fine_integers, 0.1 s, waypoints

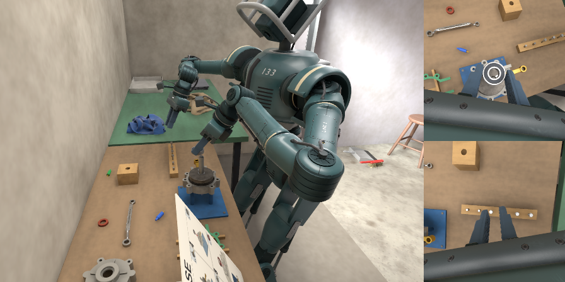R 381 -212 175, 40 3 -91, 7 -100 0, 18. L 359 81 210, 44 -38 -82, -65 -76 0, 39. Base. Camera 606 782 598, -34 -83 -44, -93 37 2
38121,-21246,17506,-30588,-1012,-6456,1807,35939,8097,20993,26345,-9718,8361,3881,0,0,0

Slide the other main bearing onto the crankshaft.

38079,-21246,17526,-30593,-1006,-6456,1807,34975,8649,20773,23571,-13719,7481,2885,6,5,1
